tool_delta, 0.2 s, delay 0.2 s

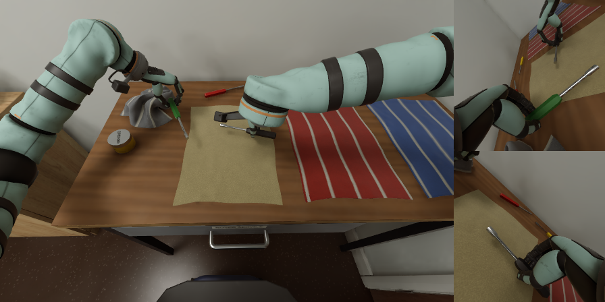R 73 355 325, 1 100 0, 23 0 97, 11, tips 13 28 104, 17 52 105, 3 52 105. L -158 332 411, 0 100 1, -87 0 -50, 12, tips 12 -28 104, 17 -52 105, 3 -53 105. Base. Head 0 39. Camera 523, 0 81 59, 100 0 0

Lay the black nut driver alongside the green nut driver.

R523515513500501474489t501519492i500487495m501495498 L503504498500500488488t502482493i500511496m500505498 B500500500
